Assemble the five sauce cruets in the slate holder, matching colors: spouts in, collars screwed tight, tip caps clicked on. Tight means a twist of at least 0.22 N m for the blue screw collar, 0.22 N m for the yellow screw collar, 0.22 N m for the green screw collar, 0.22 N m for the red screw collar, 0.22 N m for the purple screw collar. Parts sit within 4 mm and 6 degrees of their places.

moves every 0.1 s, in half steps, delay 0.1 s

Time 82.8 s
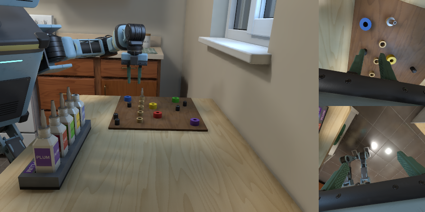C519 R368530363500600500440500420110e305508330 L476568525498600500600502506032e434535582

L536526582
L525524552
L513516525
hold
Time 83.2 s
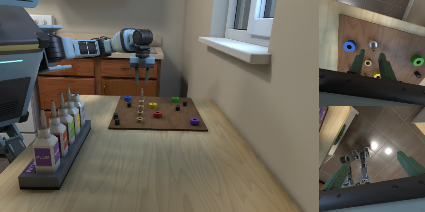C519 R368530363500600500440500420110e305508330 L483573540499600500600501506032e425537587

hold
hold
hold
L502508499
L502520499e496508501
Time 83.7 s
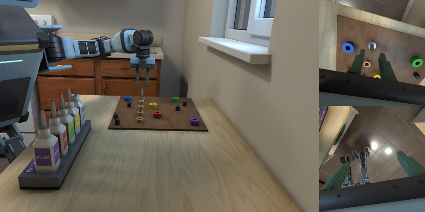C519 R368530363500600500440500420110e305508330 L483573540499600501600501506032e425537587

L501538502e496508501
L501548502e494502502
L498548501e491504502
Re502500499 L500538500
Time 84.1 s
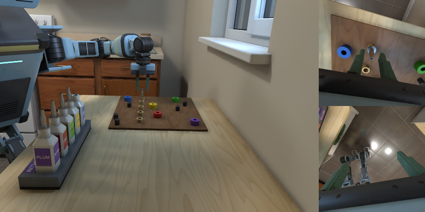C519 R368530363500600500440500420110e305508330 L483582541499600501600501506032e424538587

L500522500
hold
hold
L500498500500500500468
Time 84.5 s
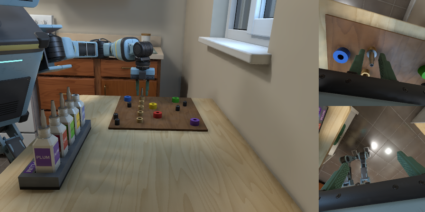C519 R368530363500600500440500420110e305508330 L483586541499600501600501506032e423539587

hold
hold
hold
hold
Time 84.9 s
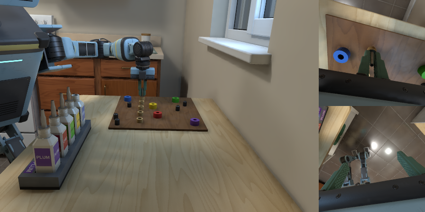C519 R368530363500600500440500420110e305508330 L483586541499600501600501506010e423539587

hold
L499478498
L496454493
L485434466
L471428436
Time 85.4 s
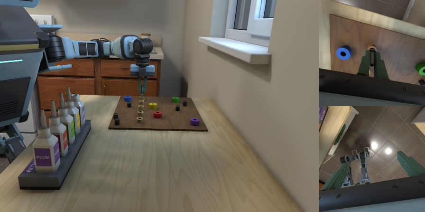C519 R368530363500600500440500420110e305508330 L483581540500600501600500506010e424538587

L456440412
L448458395
L445468390
L444470388
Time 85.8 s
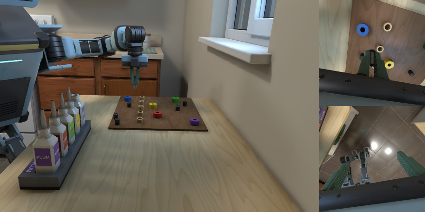C519 R368530363500600500440500420110e305508330 L474568522500600501600500506010e433534583

L444472388
L446470387497500503500
L446470387e579458420
L444470388e575446405
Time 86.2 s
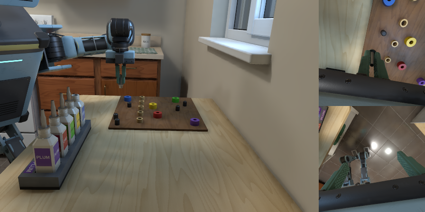C519 R368530363500600500440500420110e305508330 L462561499500600501600500506010e449528571

L444470388
L444470388
L446468387
L446470387e537444371
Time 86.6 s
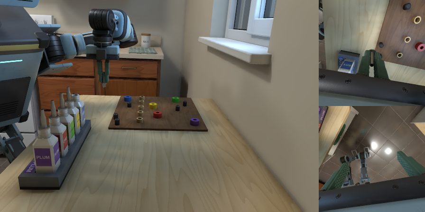C519 R368530363500600500440500420110e305508330 L450555475500600501600500506010e464516548

L444474388e524448372
L448480395e512456379
L462500422e504476411
L479518452
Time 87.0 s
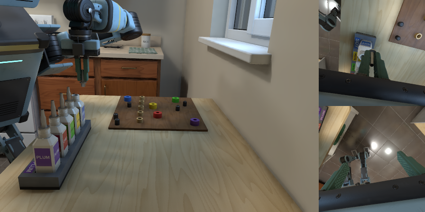C519 R368530363500600500440500420110e305508330 L438549451500600501600500506010e470505520

L492516478
L498506494
hold
hold
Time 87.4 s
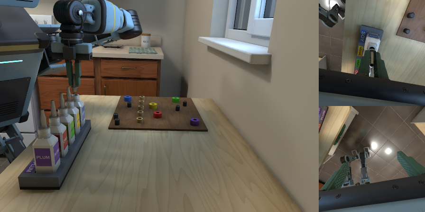C519 R368530363500600500440500420110e305509330 L435552445499600501600501506010e470505513

L502508499
L502516499
L502520499
L500520500
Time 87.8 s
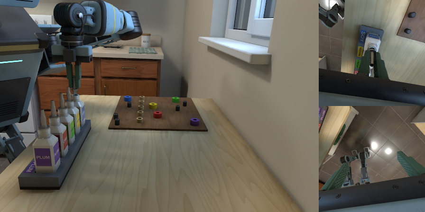C519 R368530363500600500440500420110e305509330 L435554445499600500600501506010e471506513

L500520500
L500518500
hold
L500502500
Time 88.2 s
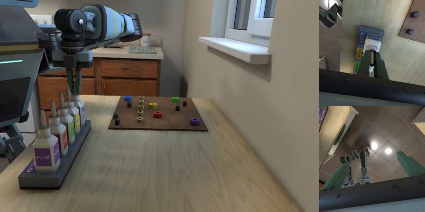C519 R368530363500600500440500420110e305509330 L435558445499600500600501506010e471508513

hold
hold
L500500500500500500514
hold
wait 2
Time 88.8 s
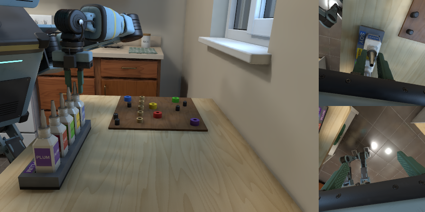C519 R368530363500600500440500420110e305509330 L435558445499600501600501506024e471508513

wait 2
L500480500
L504456502500498500500
L520434512500494500500
L542434525501488502500e490478542
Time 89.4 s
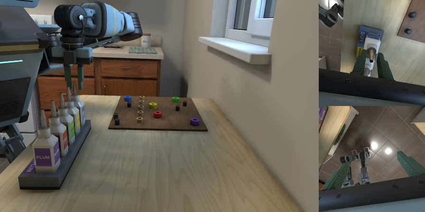C519 R368530363500600500440500420110e305509330 L436553445500600500600500506024e471506513

L570472541500484500500e494502565
L591518554500482500528e498532579
L600542558500480500500
L600548558502480499500
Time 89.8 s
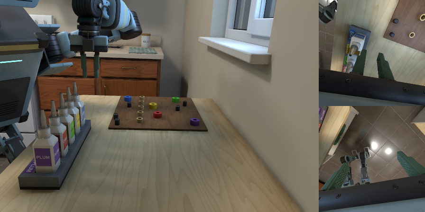C519 R367530363500600500440500420110e305508330 L447546452499600500599501515026e470507526

L598550556502480499500
L598548556502480499500
L600548558502480499500e485530551
L600548558500480497500e484522544
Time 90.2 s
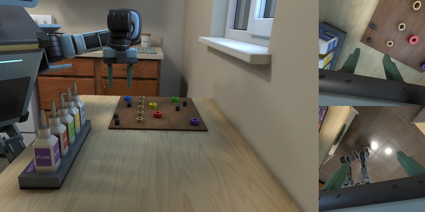C519 R368530363500600500440500420110e305508330 L471557465498600501595501532052e468517541

L598548556499482498500
L595550556500482500500
L586562548502480499500
L571572540500482497500
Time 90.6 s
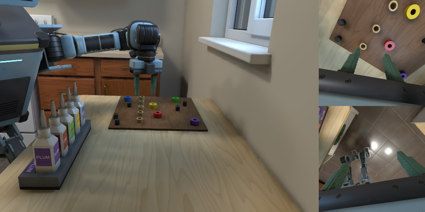C519 R368530363500600500440500420110e305508330 L492568478498600500589502545052e465522549

L543566524500486497500
L519552510500492497500
L506528501500496497500
L502510499
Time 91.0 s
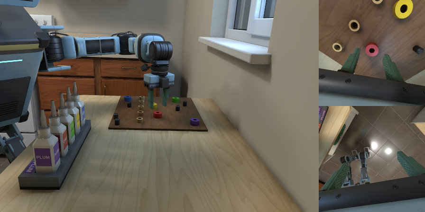C519 R368530363500600500440500420110e305508330 L503582484499600501584501554052e465527550

hold
hold
L499510498
L499522498
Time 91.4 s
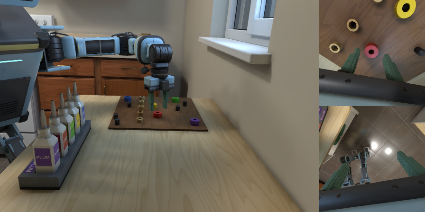C519 R368530363500600500440500420110e305508330 L503583484499600501583500555052e465527550

L499532498
L499534498
L500522500e502496499
Le498494501
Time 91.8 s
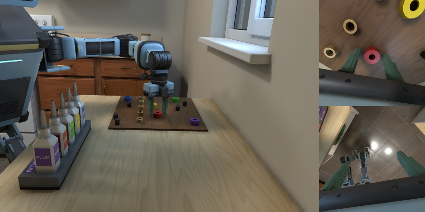C519 R368530363500600500440500420110e305508330 L502590484499600501583500555052e465529550

L500498500
L498500501498500501467
hold
L500500500500500500500
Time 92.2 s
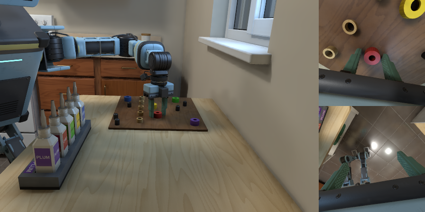C519 R368530363500600500440500420110e305508330 L503590484499600500584501555047e465529550

hold
hold
hold
L495482491500492500500
L485460479500484500500
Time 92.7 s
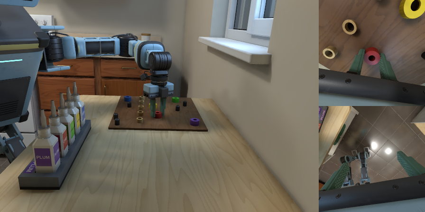C519 R368530363500600500440500420110e305508330 L503590484499600500583501555033e465529550

L464448450500470500500
L445448424501456502500
Re500502500 L435450408501448502500e523472443
L431450404500446500500e522464435
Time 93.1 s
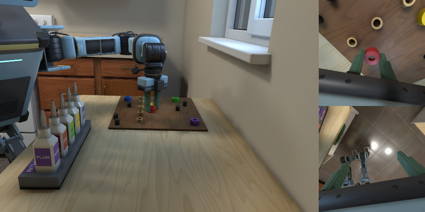C519 R368530363500600500440500420110e305508330 L497581476499600500573500569033e467526545

L431450404500446500500
L431452404498446501500
L430454402498446501500
L428452404498446501500e507462411
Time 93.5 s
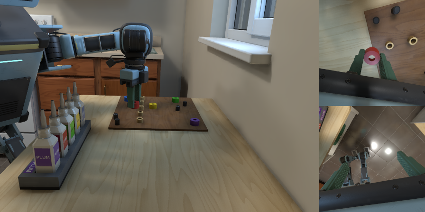C519 R368530363500600500440500420110e305508330 L480569453499600501535500594033e472519529

L430452405498446501500e499454405
L431452404500446500500e492456403
L431452404500446500500e484456399
L431452404498446501500
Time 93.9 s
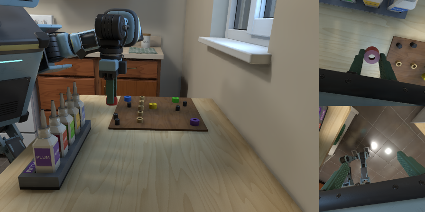C519 R368530363500600500440500420110e305508330 L467560435499600500501500600033e472510508

L431452404498446501500
L430452405500446500500
L430454405499448498500e450458404
L435464411499450498500e446464412
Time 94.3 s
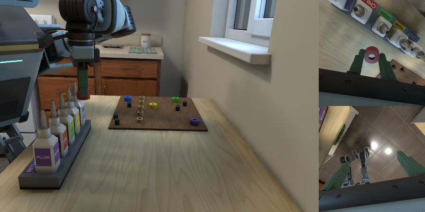C519 R368530363500600500440500420110e305508330 L452550414499600501461499592033e465501486

L453486433498462501500e459482435
L470508457498476501500
L488514482498488501500
L496508495500496500500
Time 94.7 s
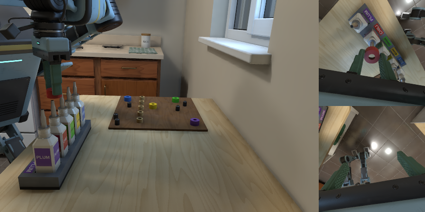C519 R368530363500600500440500420110e305508330 L439544396499600500432499573033e456496471

hold
hold
L503512500
L503528500
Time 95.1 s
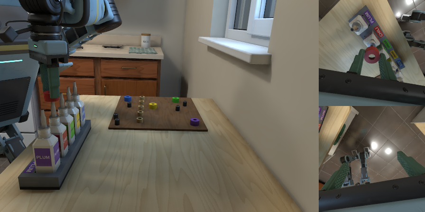C519 R368530363500600500440500420110e305508330 L438545395499600500431499572033e456497470

L501538502
L501540502
L500536500
L500530500
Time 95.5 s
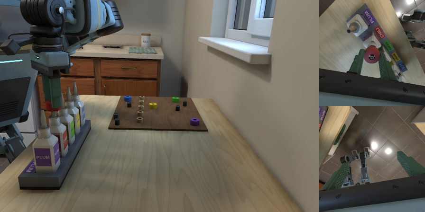C519 R368530363500600500440500420110e305508330 L438553395499600500431499572033e457500470

L500524500
L500518500
L500510500
hold
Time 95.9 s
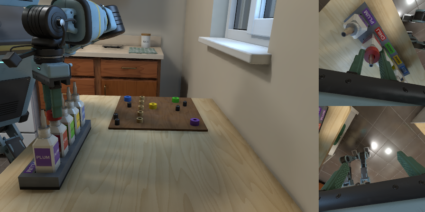C519 R368530363500600500440500420110e305508330 L438558395499600500431499572033e458503470

hold
L500506500500548500500e502506499
L500506500500596500500
L500506500500614500500
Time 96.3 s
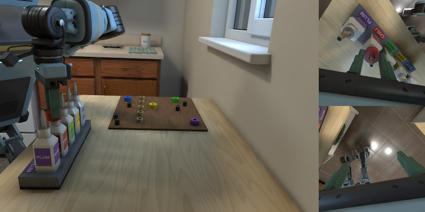C519 R368530363500600500440500420110e305508330 L438558395499600500450500587033e459503470

L501506502498618501500e508520501
L501506502498620501500
L500506500499620498500
L502506499499618498500e503518495
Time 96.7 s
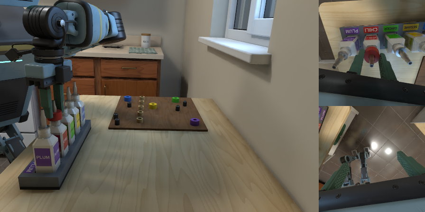C519 R368530363500600500440500420110e305508330 L438558396499600500524500597033e460507469

L502506499500618500500
L500506500500620500500
L500506500500620500500e502514496
L500506500500618500500
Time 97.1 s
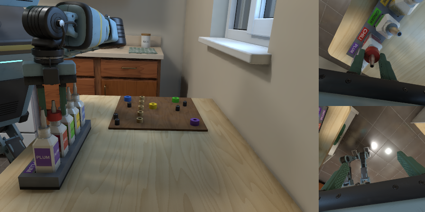C519 R368530363500600500440500420110e305508330 L438558396499600500594500533033e461512469

L500506500500618500500
L500506500500620500500e502516496
L500506500500620500500
L500506500500618500500e502510499
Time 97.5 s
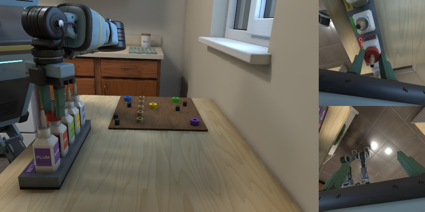C519 R368530363500600500440500420110e305508330 L438558396500600501585501448033e461514468

L500506500500618500500
L500506500500620500500
L500506500500620500500e502512499
L500506500500618500500
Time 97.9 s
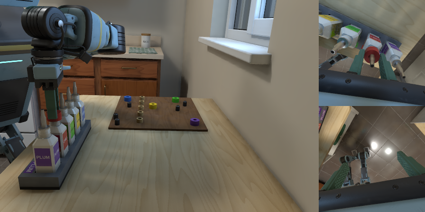C519 R368530363500600500440500420110e305508330 L438558395500600500525501403033e461517467

L500506500500618500500
L500506500500618500500e502512499
L500506500500610500500
L500506500500568500500
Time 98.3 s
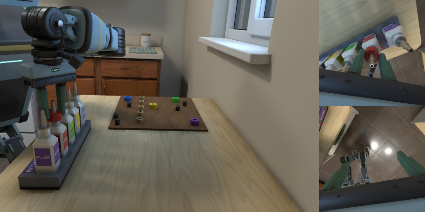C519 R368530363500600500440500420110e305508330 L438558395500600500433500426033e461519467

L500506500500526500500
hold
hold
L500506500500500500511
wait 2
